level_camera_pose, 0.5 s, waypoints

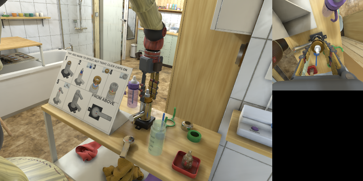R 78 353 692, 0 100 0, 73 0 68, 47. Camera 503, 3 43 90, 100 -8 0
R519588423500600500573500568047

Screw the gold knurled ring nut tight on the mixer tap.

R519588423500600500572500569063
